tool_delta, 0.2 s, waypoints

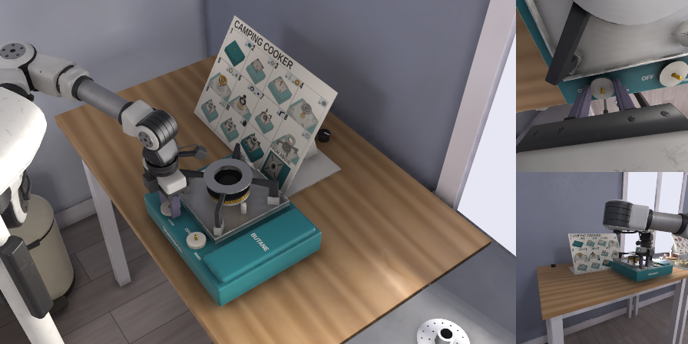R -204 1006 929, 1 100 1, 58 0 -81, 40. Base. Camera 1089, 0 70 72, 100 1 0

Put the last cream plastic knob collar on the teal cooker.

R499499501501499500513 B500500500
